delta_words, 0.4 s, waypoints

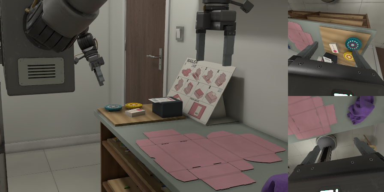R 180 92 881, 0 100 0, 39 0 -92, 110. L -201 291 1628, 38 89 -26, -15 34 93, 110. Camera 1264, 0 22 98, 100 -2 0

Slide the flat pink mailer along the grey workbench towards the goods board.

R right 1 near 1 L right 131 down 54 near 92 tipaway 1 cw 20 tipright 11
